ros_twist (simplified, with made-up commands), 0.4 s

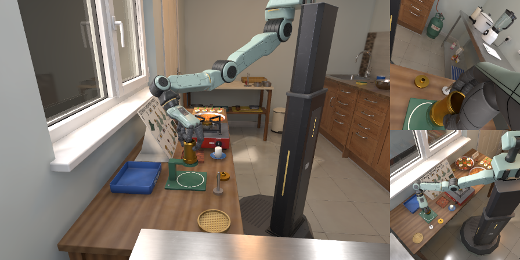R 85 650 176, -1 0 -100, -97 -22 1, 41, tips 20 26 148, 31 86 150, 8 87 150, -13 50 68. Base. Camera -546 1249 561, 66 -66 -35, -71 -71 -1

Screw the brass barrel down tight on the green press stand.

twist: {linear: {x: -0.003, y: -0.001, z: 0.000}, angular: {x: 0.00, y: 0.01, z: -0.77}}
gripper: {position: 0.026}
thumb: {thumb_x: 0.000, thumb_y: 0.000, thumb_z: 0.000}
index: {index_x: 0.000, index_y: 0.000, index_z: 0.000}
middle: {middle_x: 0.000, middle_y: 0.000, middle_z: 0.000}
ring: {ring_x: 0.000, ring_y: 0.000, ring_z: 0.000}
cmd_vel: {linear: {x: 0.000, y: 0.000}, angular: {z: 0.000}}
